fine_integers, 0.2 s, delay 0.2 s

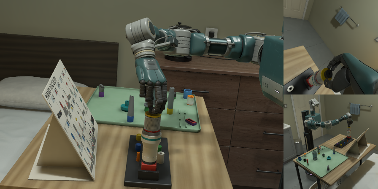R 573 165 238, 0 0 -100, -14 99 0, 32, tips 15 23 124, 24 70 125, 7 71 125, -10 40 66, -22 40 59. Base. Camera 880 1192 615, -24 -92 -31, -97 23 7
57344,16471,23804,-2202,31325,41,3246,1492,2294,12449,2365,7020,12529,662,7061,12483,-976,4013,6587,-2153,3959,5912,0,0,0

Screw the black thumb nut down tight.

57328,16682,23644,-9810,29817,49,3244,1478,2303,12449,2364,7050,12537,665,7067,12480,-978,4018,6516,-2135,3971,5955,-4,-4,1
